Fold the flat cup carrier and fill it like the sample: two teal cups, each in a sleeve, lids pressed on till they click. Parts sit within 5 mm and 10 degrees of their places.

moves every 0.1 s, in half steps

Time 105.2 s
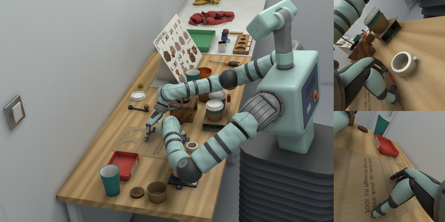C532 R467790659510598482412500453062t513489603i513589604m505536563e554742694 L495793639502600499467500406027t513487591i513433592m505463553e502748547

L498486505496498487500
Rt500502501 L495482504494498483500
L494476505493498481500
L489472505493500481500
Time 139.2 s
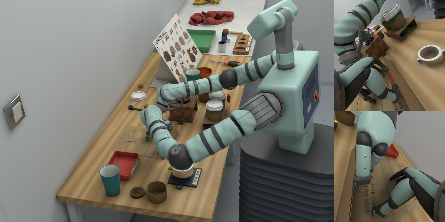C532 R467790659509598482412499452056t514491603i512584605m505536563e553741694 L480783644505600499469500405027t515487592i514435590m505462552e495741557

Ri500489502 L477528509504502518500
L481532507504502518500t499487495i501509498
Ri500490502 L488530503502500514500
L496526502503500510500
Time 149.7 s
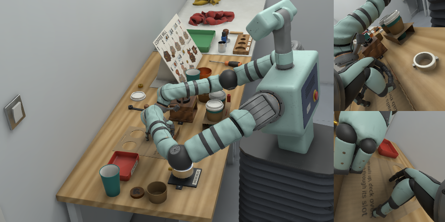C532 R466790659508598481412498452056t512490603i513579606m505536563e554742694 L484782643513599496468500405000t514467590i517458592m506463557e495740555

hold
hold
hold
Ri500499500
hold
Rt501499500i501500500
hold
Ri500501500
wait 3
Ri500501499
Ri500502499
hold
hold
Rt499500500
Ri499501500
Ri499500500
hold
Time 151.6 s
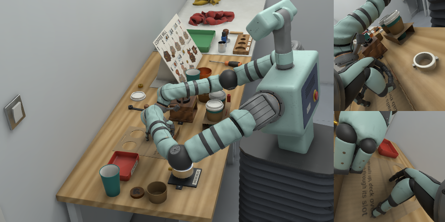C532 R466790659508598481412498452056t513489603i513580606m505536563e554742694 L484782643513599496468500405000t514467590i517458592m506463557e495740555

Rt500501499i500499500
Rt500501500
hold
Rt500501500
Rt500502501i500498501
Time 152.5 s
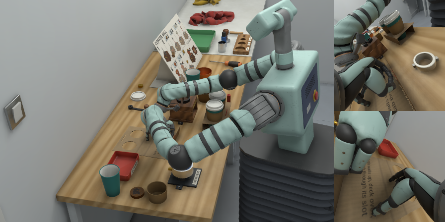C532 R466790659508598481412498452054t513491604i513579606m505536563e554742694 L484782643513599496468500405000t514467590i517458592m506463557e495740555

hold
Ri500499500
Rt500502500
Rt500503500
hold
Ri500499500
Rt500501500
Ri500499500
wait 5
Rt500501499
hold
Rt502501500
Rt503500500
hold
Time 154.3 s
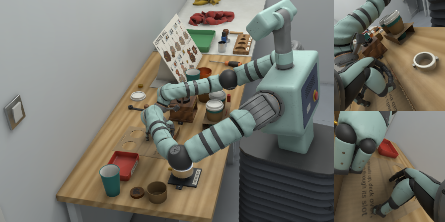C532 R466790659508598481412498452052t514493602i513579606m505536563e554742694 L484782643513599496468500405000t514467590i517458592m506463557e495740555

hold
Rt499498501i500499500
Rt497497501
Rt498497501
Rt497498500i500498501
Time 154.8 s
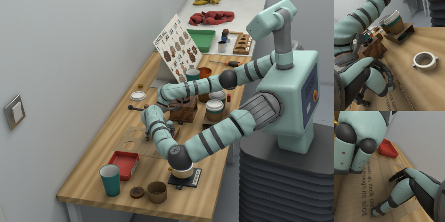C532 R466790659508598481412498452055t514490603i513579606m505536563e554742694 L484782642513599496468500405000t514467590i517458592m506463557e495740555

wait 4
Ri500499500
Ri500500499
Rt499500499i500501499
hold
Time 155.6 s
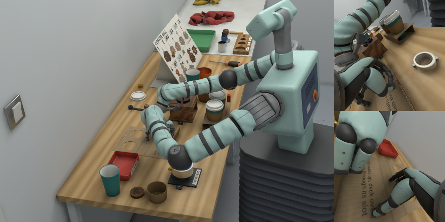C532 R466790659508598481412498452056t513490603i513579606m505536563e554742694 L484782643513599496468500405000t514467590i517458592m506463557e495740555

hold
Rt499501500
Rt500502501i500499501
Rt500503501
Rt501504501i500498500
Rt501505501
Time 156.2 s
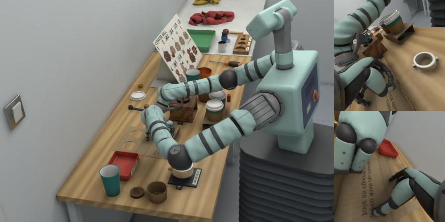C532 R466790659508598481412498452054t513491603i513580606m505536563e554742694 L484782643513599496468500405000t514467590i517458592m506463557e495740555

hold
Rt500504501
Rt500504501i499498501
Rt500502500
Rt500501499i499497501
Ri500497500
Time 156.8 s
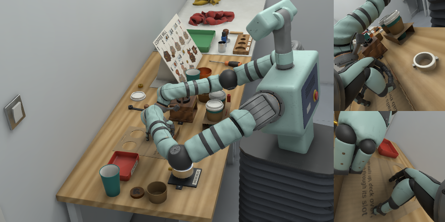C532 R466790659508598481412498452052t513493603i513579606m505536563e553742694 L484782643513599496468500405000t514467590i517458592m506463557e495740555

Rt501501500i500498500 L503496501
R505498502t502501500 L503488501t500500499i499500499m500500501
R507494501 L504480498t500502500i499496500m500500503
R510494502t501501500 L511478495t500504500i499493500m500500505
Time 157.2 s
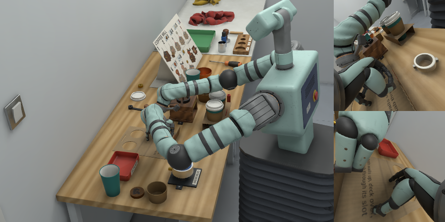C532 R466790659508598481412498452051t514494603i513579606m505536563e554742695 L484781642513599496468500405000t514467590i516457591m506463558e495739555

R513492505501502497500t498498501i500504500 L523480493
Rt498496501i500510499 L531488492t500502500i499496500
R508496503i500510498 L533500491
R507504501t500498500i500506498 L523514493t500499500i499500500
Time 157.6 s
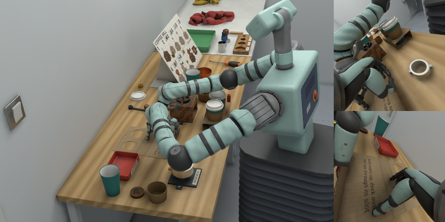C532 R468789660510598482412500453057t513491604i513585605m505536563e555743696 L489778641513599496468500405001t514471590i515451591m506463562e495738551

R504510500 L512520497i500501500
R503512501t500499500 L503516501
R503514501i500502499 L497508504
Ri500503499 L489504505
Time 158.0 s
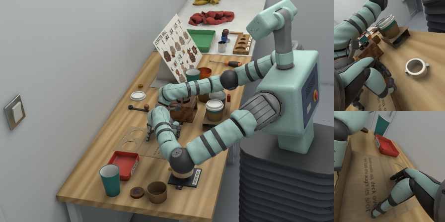C532 R468790660509598481412499453061t513488603i513587605m505536563e555743695 L491782640513599496468500405000t514470590i515451591m506463563e496740551

L481500507
L477498509
Rt499502501i500503499 L479498508
hold
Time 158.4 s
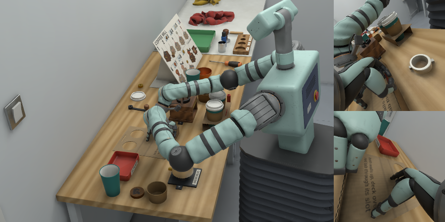C532 R468790660510598482412500453061t514488603i513588604m505536563e554743695 L487783641513599495468500405000t514470590i515451591m506463563e496740554

Ri500503499 L501496502
Ri500503499 L508496498
L512496497
Rt498502501i499504499
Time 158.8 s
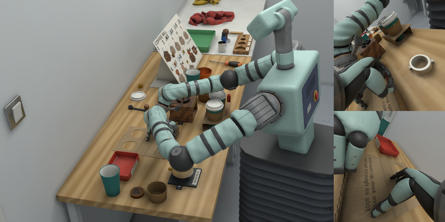C532 R468790660510598482412500453061t514489603i513588604m505536563e554743695 L488782641513599496468500405000t514470590i515451591m506463563e496740553

hold
hold
Rt498502501
hold
Rt497503501 L500498500
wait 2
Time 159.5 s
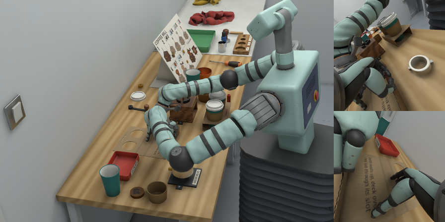C532 R468790660510598482412500453061t513489603i513589604m505536563e554743695 L488782641513599496468500405000t514470590i515451591m506463563e496740553

Ri500504498 L500486500t500504500i499497500
L500476500t500509501i499491500
L493472499500494500500t499514501i498486500
Rt497504501 L481472498499486503500t499516501i498483500
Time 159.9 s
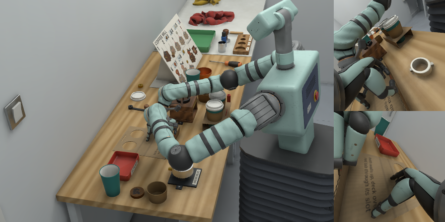C532 R468790660510598482412500453061t513489603i513588604m505536563e554743695 L487778641513599496470500405012t514477591i514443592m506463563e495738553

L468480498499476503500t498512500
L458490496499470503500
Ri500505498 L451494495499466503500
L451496495499466503500
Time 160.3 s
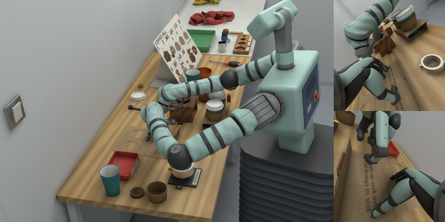C532 R468790660510598482412500453061t513489603i513588604m505536563e554743695 L478776640512599498491499400029t512489591i513431591m506463563e494735550

Rt497505501 L449498496497466504500t500501500
L450498497498466505500
L452500501500466504500
L453504505500464504500
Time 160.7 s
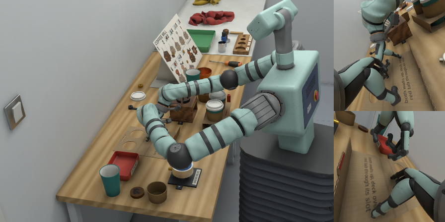C532 R468790660510598482412500453062t513489603i513589604m505536563e554743695 L467776639510599500517498401030t513490591i513431591m506463563e494734550

L452508507498464505500
Rt497506502i499504498 L452508507497466504500
L452510507499466503500
L453510509500466504500
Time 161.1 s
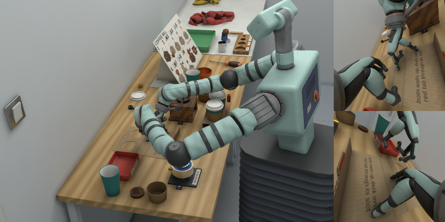C532 R468790660510598482412500453062t513489603i513589604m505536563e554743695 L456778641508600501543498410030t513490591i513431591m506463563e493734553

L453508509498466505500
L452510507498466505500
L453512509498466505500
Ri500504498 L455512513498466505500
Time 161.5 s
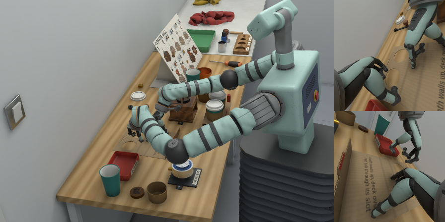C532 R468790660510598482412500453061t513489603i513589604m505536563e554743695 L447780642505600502562498422030t513490591i513431591m506463563e492735559

L459516515498464505500
L460520519497464504500
Rt496507502 L459522520497466504500
L459522520498466505500
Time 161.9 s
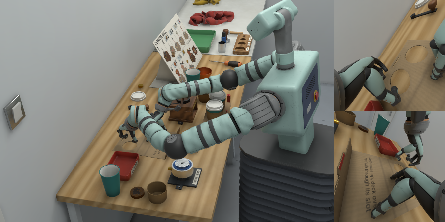C532 R468790660510598482412500453061t513489603i513589604m505536563e554743695 L436785646502600501583499444030t513490591i513431591m506463563e492737569

Ri499504498 L461520521500466504500
L465520519500468504500
L473522513497476504500
L482522509497484504500
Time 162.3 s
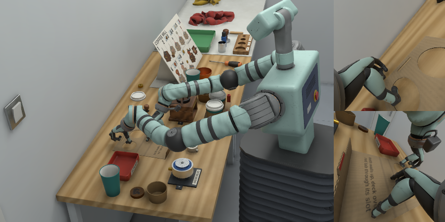C532 R468790660510598482412500453061t513489603i513589604m505536563e554743695 L429789650500600501593501463030t513490591i513431591m506463563e493738580

Ri500503498 L492518506499492503500
L498512501
Ri500503498 L500506500
hold
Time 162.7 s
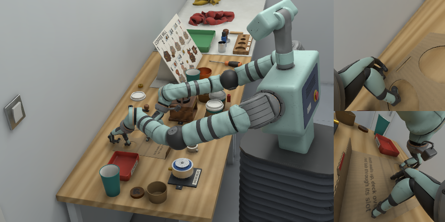C532 R468790660510598482412500453061t513489603i513589604m505536563e554743695 L427793651498600501595502467030t513490591i513431591m506463563e493739583

hold
Ri499503498
Ri499504498
Lt501497500i501505500
Ri500504497
Ri500504497 L502502499t501494500i500505500
Ri500505497 Li500505500
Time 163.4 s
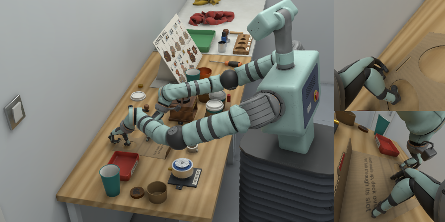C532 R468790660510598482412500453061t513489603i513589604m505536563e554743695 L427793650499600500595502467026t513488591i514435591m506463563e493739583

Ri500505497 Li501505500
Ri500505497 Lt501497500i501505500
Ri500505497 Li501505500
Ri500505497 L501500502t500498500i500505500
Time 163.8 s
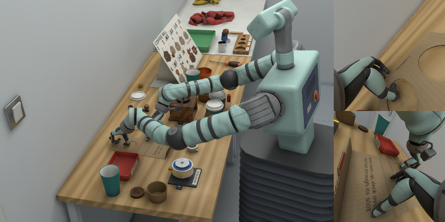C532 R468790660510598482412500453061t513489603i513590604m505536563e554743695 L427793650498600500595502467018t514483591i514442591m506463563e493739583

Ri500505497 Lt500497500i500503500
Ri500505497 Lt501496500i500499500
Ri500506497 Lt501496500i500499500
Rt496507501 Lt501496500
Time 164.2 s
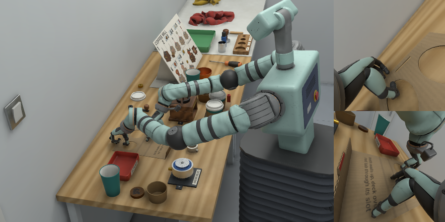C532 R468790660510598482412500453061t513489603i513590604m505536563e554743695 L427793651498600500595502467015t514480591i514442591m506463563e493739583

L500500500t500496500
hold
Ri499505497 Lt500500499i500502499
Rt496508502i499505497 Lt500498499i501504499m500500498
Lm500500497
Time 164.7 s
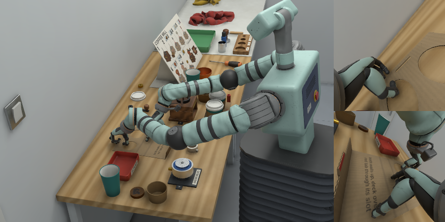C532 R468790660511598482412501453062t513489603i513591603m505536563e554743695 L427793651498600500595502467013t514478590i514442591m506463562e493739583

Lt500496499i501505499
Lt500495498m500500497
Ri500504497 Lt500494498i501506498m500500497
hold
Lt500493498i501507498m500500498
Ri500504497
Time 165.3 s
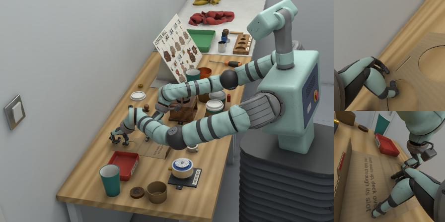C532 R468790660511598482412501453062t513489603i513591603m505536563e554743695 L427793651498600501595502467013t515478591i515443592m506463557e493739583

Ri500503498 Lt500492497i501509497m500500498
Rt497509502i500503498 Lt500491496m500500498
Ri500503498 L500498500501500502500
Ri500503498 L502496499502500504500t501490496i502510496m500499498
Ri500503498 L502494499502500508500
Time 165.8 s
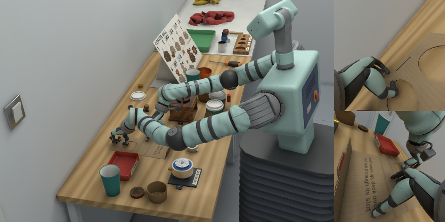C532 R468790660511598482412501453062t513489603i513591603m505536563e554743695 L427793651497600501594503467013t515478591i514443592m506463554e493739582

Ri500503498 L502490499503500512500
Ri499503498 L503488501504500513500
Ri499503498 L503488501505500515500
Ri499503498 L504484500507500519500
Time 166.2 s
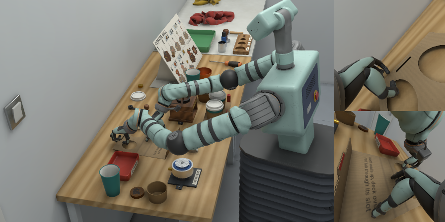C532 R468790660510598482412501453062t513489603i513591603m505536563e554743695 L427791651485599505593516468013t515478590i515443592m506462553e494741578

Ri500503498 L504480500509500523500
Ri500503498 L506478499508500527500
Ri500503498 L508476498509500529500
Rt497510502i500503498 L510474497510500531500
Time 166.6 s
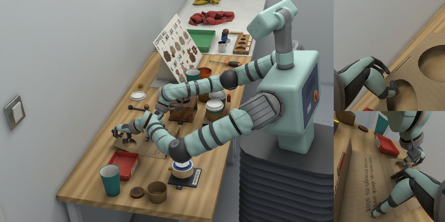C532 R468790660510598482412501453062t513489603i513591603m505536563e554743695 L428786650465593512588537470013t515478590i515443592m506462553e495745572

Ri500503498 L513474496511500532500
L513478496510500531500
Rt496509502i499503498 L512482497509500524500
L508488498506500517500
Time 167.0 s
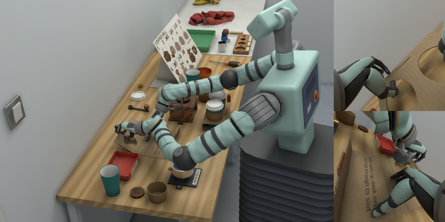C532 R468790660510598482412500453062t513489603i513591603m505536563e554743695 L430781650447583518578556473013t515478590i515443592m506462553e499750566

L504494500
Ri499502498
Rt496509501i499502498
hold
Rt496509501 L501498502t500495499i500506498
Ri500502498 Lt500501500i500501500
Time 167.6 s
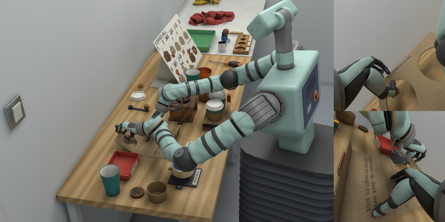C532 R468790660510598482412501453062t513490603i513591603m505536563e554743695 L430780650445582519577558474013t515478590i515442592m506462553e499751566

R503514501t497507501i500502498 Li500499500
Rt496507501 Lt500502500i500497500
Lt499508500i499492499m500501504
Lt498511500i499489499m500501506
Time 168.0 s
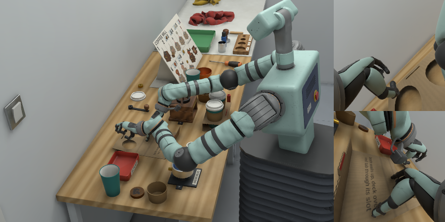C532 R468790660511598482412501453062t513490603i513591603m505536563e554743695 L430780650445582519577558474017t514480591i514440592m506463554e499751566

Li499492499m500501506
Ri500501499 Lm500500505
Rt497506501i500501499
Ri500501499 Lt500501500
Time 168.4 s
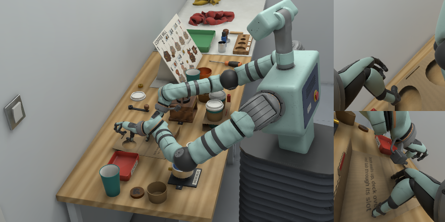C532 R468790660511598482412501453061t513490603i513591603m505536563e554743695 L430780650445582519577558474029t513489590i513432591m506463561e499751566

Ri500501499 Lm500500501
hold
Rt496506500i499501498 L500500500499500498500
L498500501499502494500
L496504502498502487500e488482503
